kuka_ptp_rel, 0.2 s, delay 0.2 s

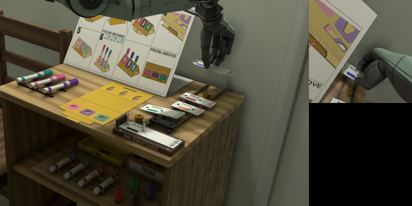R joints 14 59 37 15 -61 -25, 888 -139 107, 0 0 -100, 99 13 0, 25, tips 19 35 148, 30 77 149, 9 81 150, -14 51 68. Torso joints 584. Camera -122 -898 537, 65 63 -43, 73 -68 9

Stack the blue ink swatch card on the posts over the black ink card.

PTP_REL {A1 0.56, A2 -3.73, A3 7.77, A4 -0.15, A5 -4.04, A6 0.53}
GRIP(9.9)
